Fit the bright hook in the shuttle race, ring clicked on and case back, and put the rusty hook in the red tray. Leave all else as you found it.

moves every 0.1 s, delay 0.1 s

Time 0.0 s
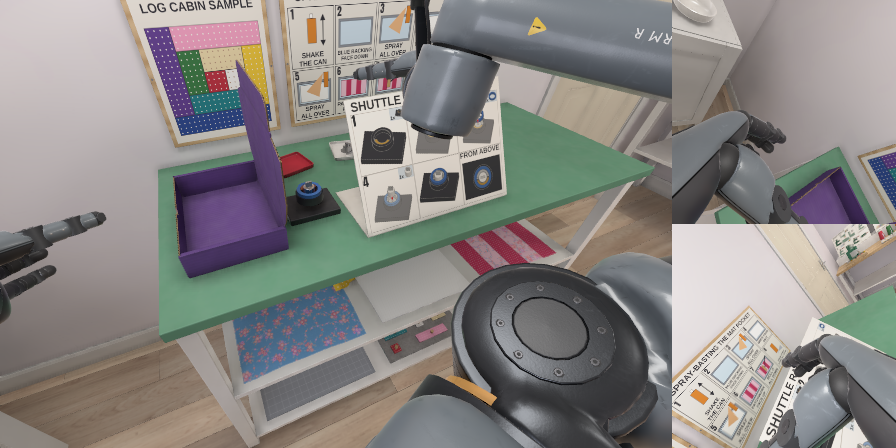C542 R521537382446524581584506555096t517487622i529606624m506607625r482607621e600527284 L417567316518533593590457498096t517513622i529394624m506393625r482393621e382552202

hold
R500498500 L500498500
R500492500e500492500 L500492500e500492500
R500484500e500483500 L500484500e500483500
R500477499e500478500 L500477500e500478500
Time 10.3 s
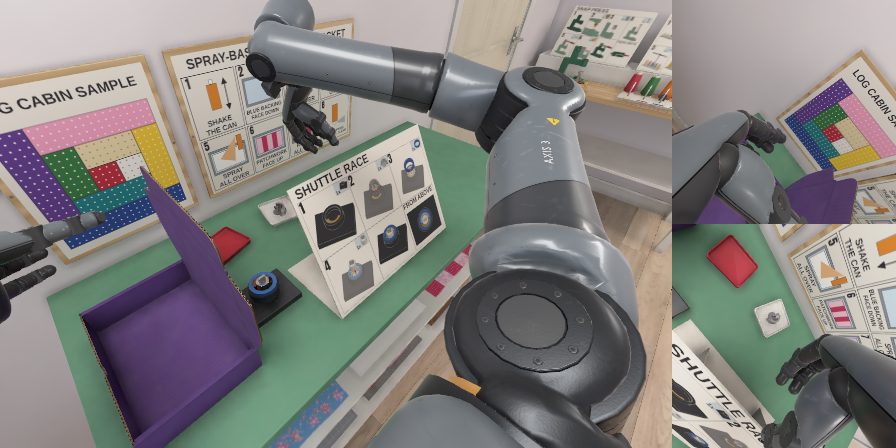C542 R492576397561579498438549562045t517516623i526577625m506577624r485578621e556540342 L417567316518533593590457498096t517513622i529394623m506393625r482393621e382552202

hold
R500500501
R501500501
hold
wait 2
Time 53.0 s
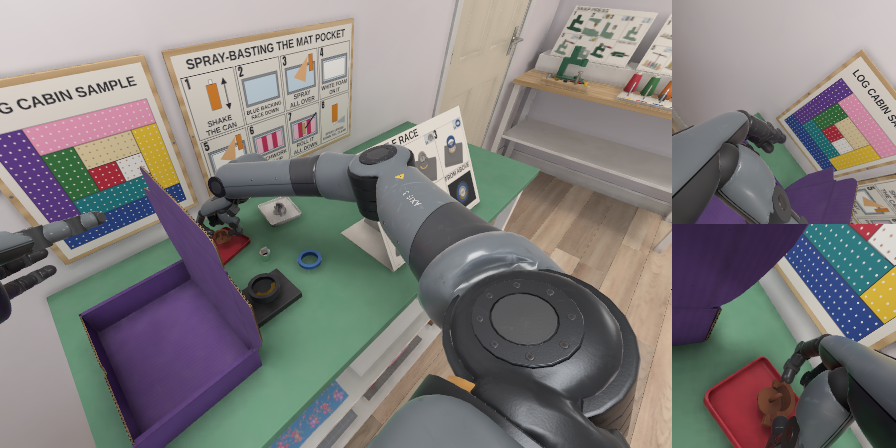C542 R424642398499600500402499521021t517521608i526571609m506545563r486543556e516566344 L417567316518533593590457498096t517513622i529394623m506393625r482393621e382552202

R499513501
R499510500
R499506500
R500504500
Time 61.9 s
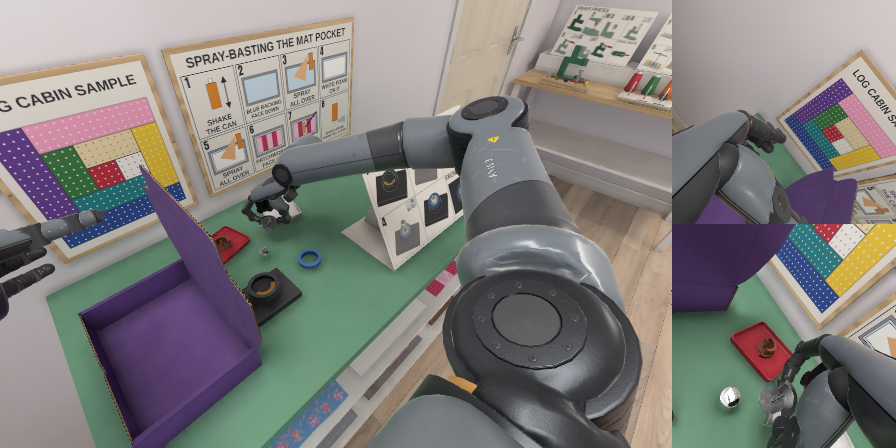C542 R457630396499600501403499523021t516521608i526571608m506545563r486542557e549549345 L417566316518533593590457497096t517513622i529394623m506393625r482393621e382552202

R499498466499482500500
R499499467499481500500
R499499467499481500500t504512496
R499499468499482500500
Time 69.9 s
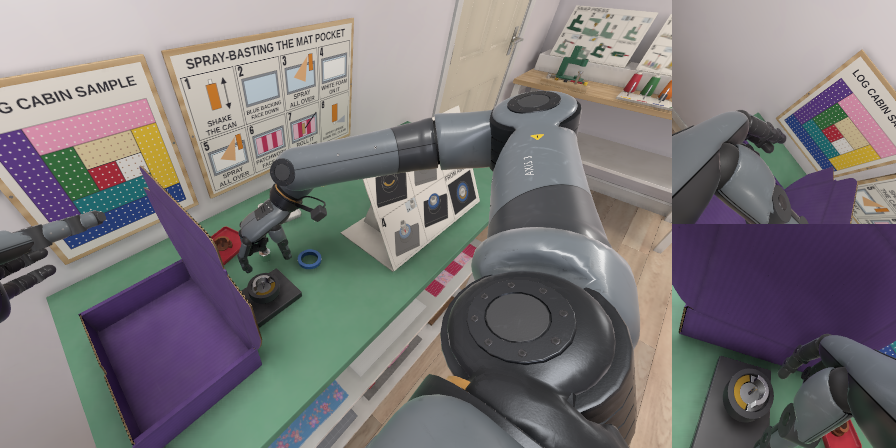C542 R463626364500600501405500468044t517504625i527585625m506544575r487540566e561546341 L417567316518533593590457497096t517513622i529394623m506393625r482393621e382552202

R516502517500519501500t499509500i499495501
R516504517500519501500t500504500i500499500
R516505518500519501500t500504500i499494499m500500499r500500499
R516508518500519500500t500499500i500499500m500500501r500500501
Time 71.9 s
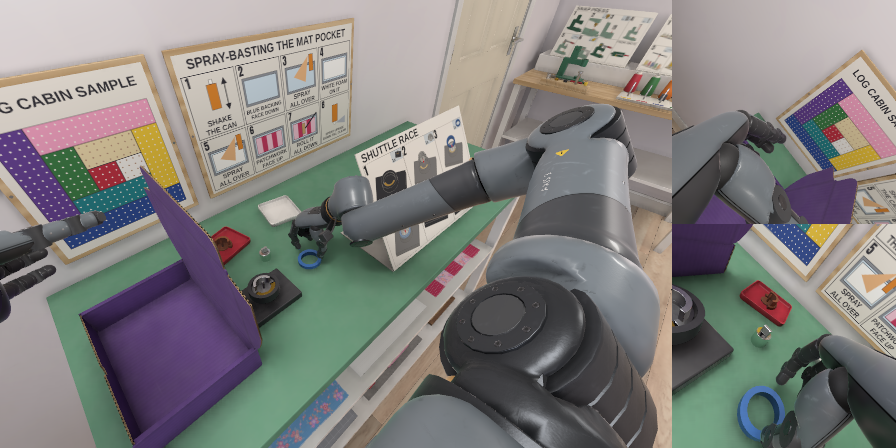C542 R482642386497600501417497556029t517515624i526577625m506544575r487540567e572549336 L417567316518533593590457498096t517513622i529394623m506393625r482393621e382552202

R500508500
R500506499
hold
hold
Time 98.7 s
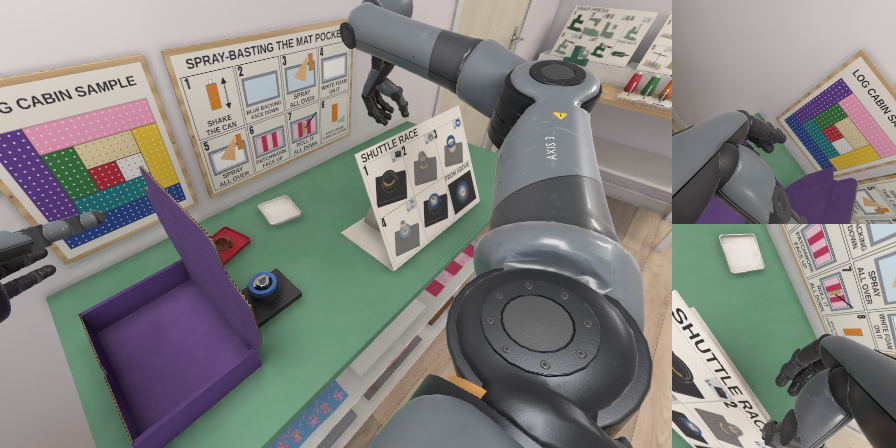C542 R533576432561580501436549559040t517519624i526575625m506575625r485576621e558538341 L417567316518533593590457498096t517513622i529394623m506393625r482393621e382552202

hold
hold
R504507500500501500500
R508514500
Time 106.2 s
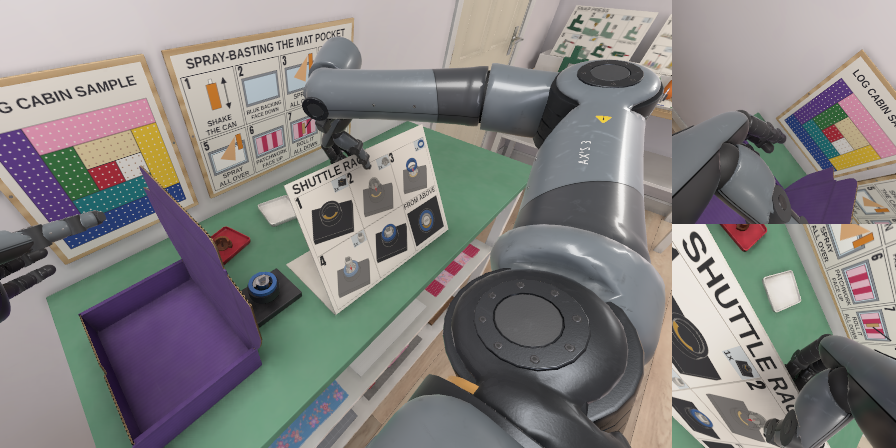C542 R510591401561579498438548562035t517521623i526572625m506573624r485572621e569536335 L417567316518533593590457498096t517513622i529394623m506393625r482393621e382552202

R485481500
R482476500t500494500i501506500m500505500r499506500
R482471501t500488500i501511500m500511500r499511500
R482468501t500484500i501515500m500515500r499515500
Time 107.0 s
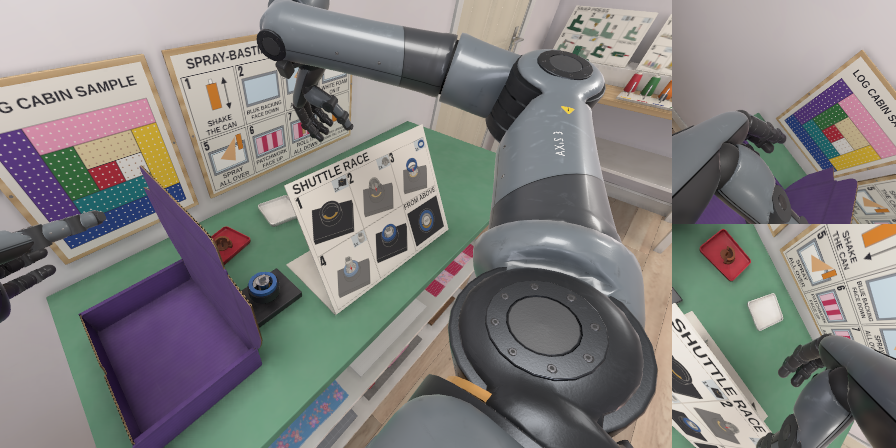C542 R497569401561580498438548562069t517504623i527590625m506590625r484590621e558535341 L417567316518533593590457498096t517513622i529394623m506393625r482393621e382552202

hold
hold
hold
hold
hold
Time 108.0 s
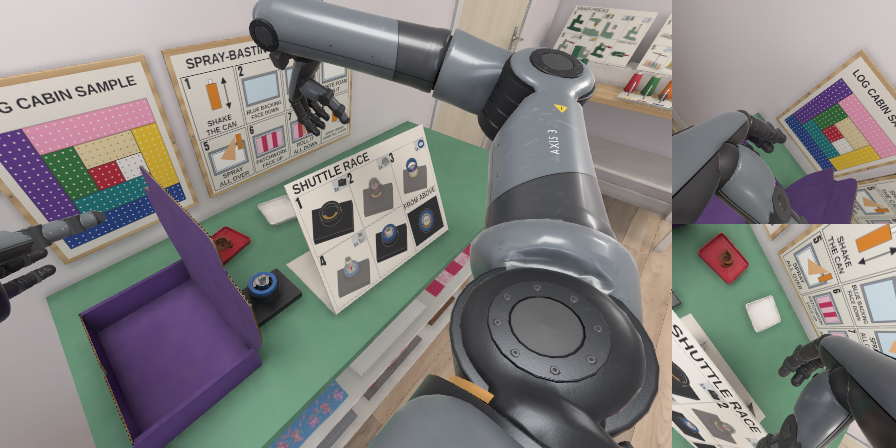C542 R495567401561579498438549562069t517504623i527590625m506590625r484590621e555535341 L417567316518533593590457498096t517513622i529394623m506393625r482393621e382552202

hold
hold
hold
hold
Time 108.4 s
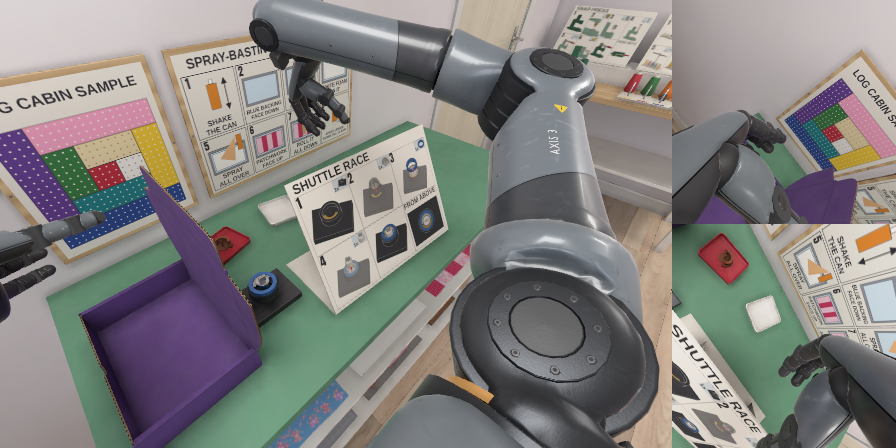C542 R495567401561579498438549562069t517504623i527590625m506590625r484590621e555535341 L417567316518533593590457498096t517513622i529394623m506393625r482393621e382552202

hold
hold
hold
hold
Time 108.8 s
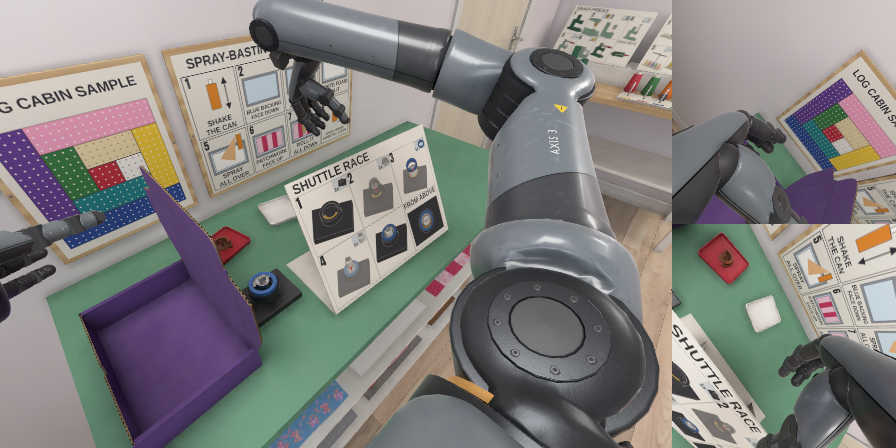C542 R495567401561579498438548562069t517504623i527590625m506590625r484590621e555535341 L417567316518533593590457498096t517513622i529394623m506393625r482393621e382552202

done
